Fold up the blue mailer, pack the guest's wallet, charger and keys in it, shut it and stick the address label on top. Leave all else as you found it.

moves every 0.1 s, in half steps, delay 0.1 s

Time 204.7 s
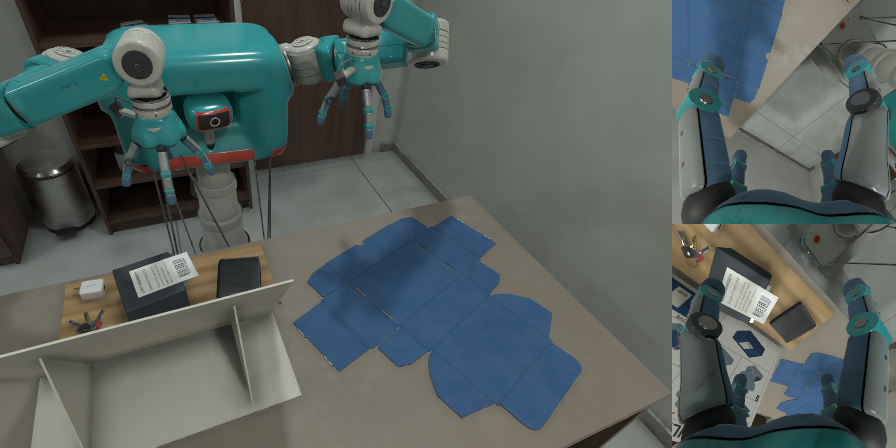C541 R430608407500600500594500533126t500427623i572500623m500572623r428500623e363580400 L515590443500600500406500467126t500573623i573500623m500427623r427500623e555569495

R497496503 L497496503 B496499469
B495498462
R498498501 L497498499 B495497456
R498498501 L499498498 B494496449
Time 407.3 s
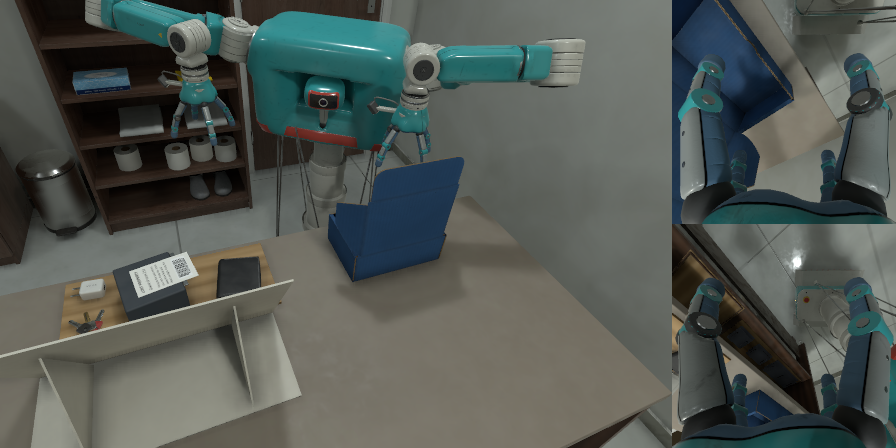C541 R424625483500600500584500554126t500427623i573500623m500572623r427500623e364569523 L548622462500600499447501585126t500573623i572500623m500427623r427500623e620567470

R501498502 B508479560
L500498500 B509481571
R501498497 B510482585
L503498503500498500500 B510484590
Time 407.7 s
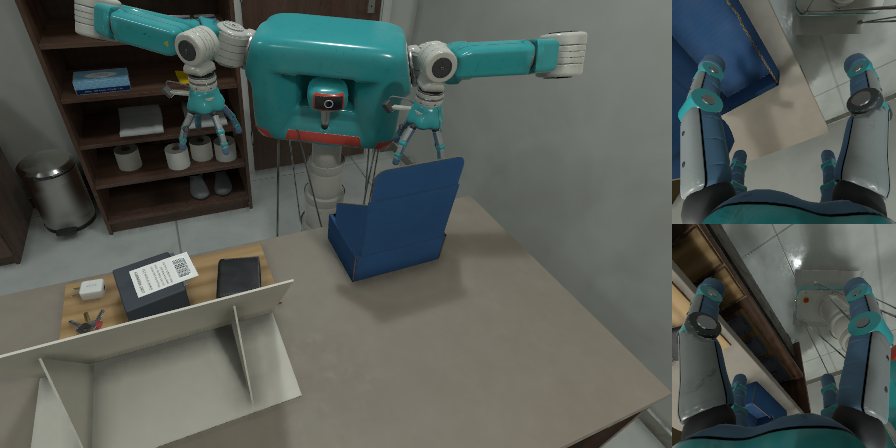C541 R433625471500600500575500566126t500427623i573500623m500572623r427500623e367569502 L558622468500600499435501576126t500573623i572500623m500427623r427500623e628567486

R501496502 B511487589
B512489590
R502498499 B513491592
B513493592
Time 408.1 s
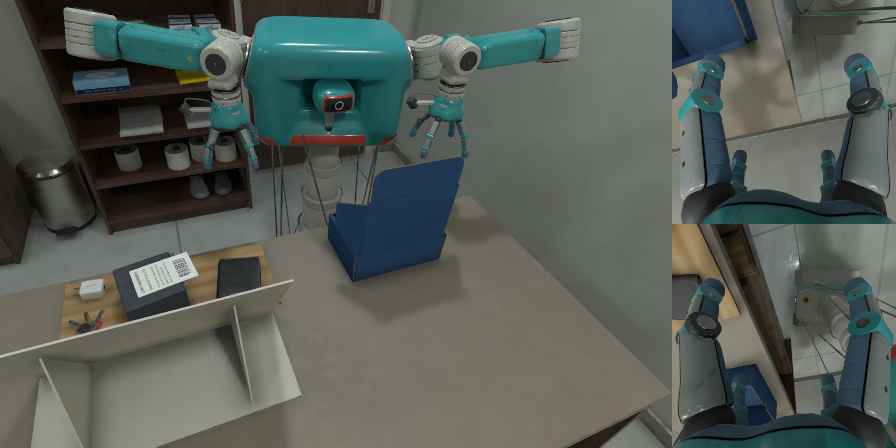C541 R450625454500600500559500581126t500427623i573500623m500572623r427500623e379569470 L573622480500600499419501559126t500573623i572500623m500427623r427500623e637567514

B513496588
B512498582
B511500575
B510503566
